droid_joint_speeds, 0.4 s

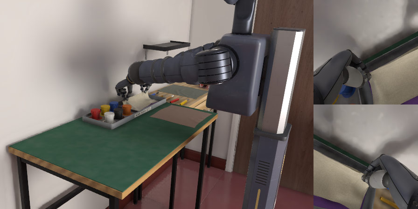R joints 86 57 -107 79 -99 28 -147, 656 -353 60, 6 20 -98, 100 0 6, 0, tips 15 49 123, 15 64 125, 7 45 62, -10 43 55, -22 42 51. L joints 76 -10 -92 49 44 -55 77, 665 -162 62, 5 -20 -98, -100 1 -5, 0, tips 16 -40 123, 16 -54 124, 7 -45 63, -10 -43 56, -22 -42 51. Torso joints 653. Base. Camera -226 1129 541, 45 -84 -31, -87 -49 5

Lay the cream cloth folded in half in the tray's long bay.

[-0.11, -0.14, 0.03, -0.26, 0.20, -0.03, -0.21, 1.00, 0.000, 0.000, 0.000, 0.000, 0.000, 0.000, 0.000, 0.000, 0.000, 0.000, 0.000, 0.000, 0.000, 0.000, 0.000, -0.08, -0.16, 0.03, -0.40, 0.07, 0.18, -0.21, 1.00, 0.000, 0.000, 0.000, 0.000, 0.000, 0.000, 0.000, 0.000, 0.000, 0.000, 0.000, 0.000, 0.000, 0.000, 0.000, 0.000, 0.000, 0.000, 0.000]
